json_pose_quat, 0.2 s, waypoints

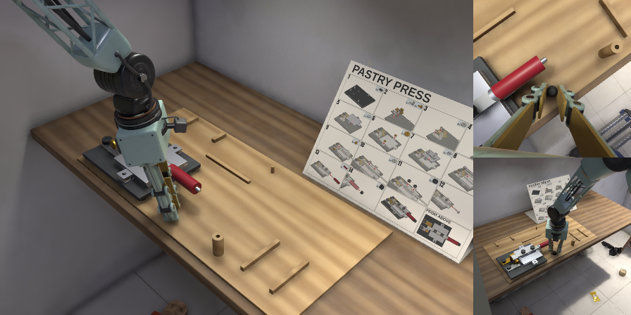R 906 -125 38, 13 -13 -98, -70 -71 0, 24. Base. Camera 382 -864 844, 56 57 -60, 71 -70 0
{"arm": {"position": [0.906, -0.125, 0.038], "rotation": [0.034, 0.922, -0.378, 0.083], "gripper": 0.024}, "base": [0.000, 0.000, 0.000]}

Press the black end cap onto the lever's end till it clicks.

{"arm": {"position": [0.908, -0.127, 0.059], "rotation": [0.020, 0.919, -0.387, 0.075], "gripper": 0.000}}
